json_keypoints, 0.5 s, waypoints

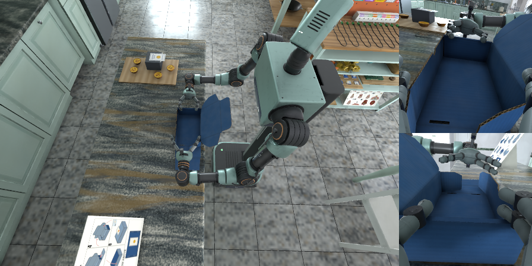R 461 -111 967, -2 100 -3, 99 2 10, 78, tips 0 -48 145, 12 47 147, -12 47 147. L 469 106 981, -1 -100 -10, -100 0 10, 126, tips 0 78 144, 12 -80 144, -12 -77 146. Base. Camera 411 538 1910, -2 -45 -89, -100 -2 3
{"right": {"points": [463.6, -230.9, 970.0, 412.6, -111.9, 961.9, 510.3, -109.9, 971.6], "thumb": [0.0, -48.3, 144.9], "index": [11.5, 46.8, 146.6], "middle": [-11.5, 47.1, 146.8]}, "left": {"points": [469.7, 225.7, 993.1, 396.3, 106.0, 988.3, 541.7, 106.6, 974.0], "thumb": [0.0, 78.3, 144.0], "index": [11.5, -80.0, 144.2], "middle": [-11.5, -76.5, 146.3]}, "base": [0.0, 0.0, 0.000]}

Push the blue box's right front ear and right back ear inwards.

{"right": {"points": [463.0, -232.0, 959.0, 411.9, -113.1, 951.3, 509.8, -111.1, 958.9], "thumb": [0.0, -48.1, 145.8], "index": [11.5, 47.2, 146.5], "middle": [-11.5, 46.2, 146.8]}, "left": {"points": [437.2, 206.8, 1047.3, 355.8, 95.5, 1020.4, 497.9, 95.6, 986.6], "thumb": [0.0, 75.8, 145.1], "index": [11.5, -74.6, 146.6], "middle": [-11.5, -75.4, 147.3]}}
